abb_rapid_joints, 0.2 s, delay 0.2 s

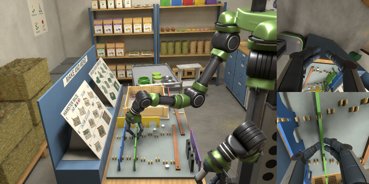R joints -25 27 81 -15 -78 -153, 622 9 951, -10 1 -100, -99 4 10, 3, tips 0 -11 146, 12 9 148, -12 9 148. L joints 61 8 130 40 -98 154, 370 527 1084, 22 -6 -97, 95 21 21, 12, tips 0 15 145, 12 -14 146, -12 -14 147. Torso joints 682. Base. Camera 579 1112 1710, 2 -91 -40, -100 0 -4
T_ROB_R: MoveAbsJ [-25.1,27.4,81.3,-15.4,-77.6,-153.4], vmax, fine, tool0;
T_ROB_R: g_MoveTo 3.1;
T_ROB_R: Set_thumb [0.0,-11.2,146.1];
T_ROB_R: Set_index [11.5,9.0,147.6];
T_ROB_R: Set_middle [-11.5,8.9,147.7];
T_ROB_L: MoveAbsJ [60.7,8.2,130.0,40.3,-98.2,154.4], vmax, fine, tool0;
T_ROB_L: g_MoveTo 12.4;
T_ROB_L: Set_thumb [0.0,15.2,145.2];
T_ROB_L: Set_index [11.5,-14.4,146.4];
T_ROB_L: Set_middle [-11.5,-14.3,146.7];
Set_torso [681.6];
Set_base [0.0,0.0,0.0];

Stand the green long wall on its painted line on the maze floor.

T_ROB_R: MoveAbsJ [-25.1,27.5,81.7,-15.4,-78.2,-153.6], vmax, fine, tool0;
T_ROB_R: g_MoveTo 0.0;
T_ROB_R: Set_thumb [0.0,24.0,121.2];
T_ROB_R: Set_index [11.5,-19.6,130.1];
T_ROB_R: Set_middle [-11.5,-19.7,130.3];
T_ROB_L: g_MoveTo 12.5;
T_ROB_L: Set_thumb [0.0,14.4,145.2];
T_ROB_L: Set_index [11.5,-14.3,146.4];
T_ROB_L: Set_middle [-11.5,-14.4,146.6];
Set_base [0.1,0.0,0.0];
